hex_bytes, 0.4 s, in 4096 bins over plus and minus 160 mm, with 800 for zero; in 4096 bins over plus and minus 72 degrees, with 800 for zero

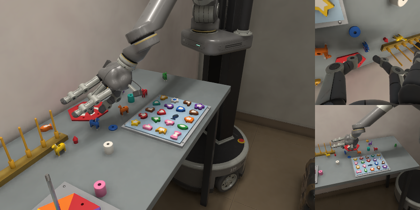R -209 403 706, -58 81 -8, -46 -41 -79, 30, tips 0 -28 176, 30 125 157, 0 25 178, -30 122 159. Base. Camera 1278, -1 49 87, 100 2 0

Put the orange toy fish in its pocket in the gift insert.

498B01AAA70774497BCDC80080080080080080080080080080080A7F4800800800
